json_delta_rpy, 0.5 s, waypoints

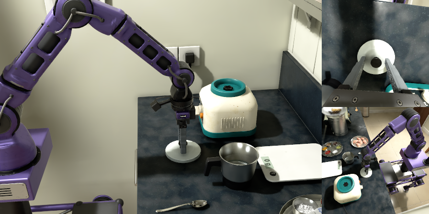R 528 78 34, 0 0 -100, -1 100 0, 54. Camera 435 -931 727, 3 88 -48, 100 -5 -4

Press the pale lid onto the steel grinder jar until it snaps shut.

{"arm": {"position": {"x": 0.1, "y": 0.0, "z": -0.2}, "grip": 0.00}}
